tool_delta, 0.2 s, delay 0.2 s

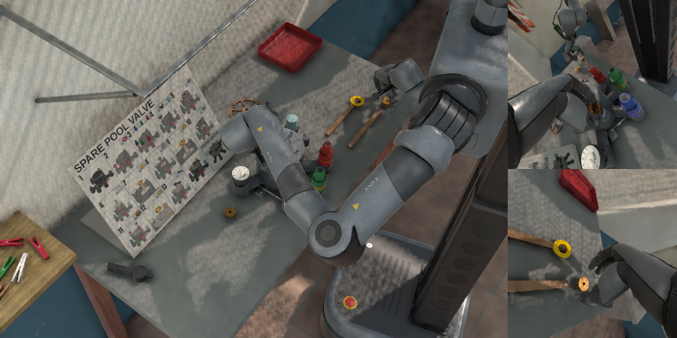R 404 1364 1284, 24 97 8, -31 0 95, 49, tips 16 14 124, 27 79 125, 6 80 125, -13 40 66. L 58 1271 953, 0 100 1, -73 0 -69, 18, tips 21 -29 123, 25 -67 125, 6 -60 123, -14 -43 56. Camera 1407, 0 80 59, 100 0 0

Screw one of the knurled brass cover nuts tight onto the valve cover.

R500500500500500500499t500500500i500500500m500500500r500500499 L504497501500501525485t496460480i498525490m500513493r500501500
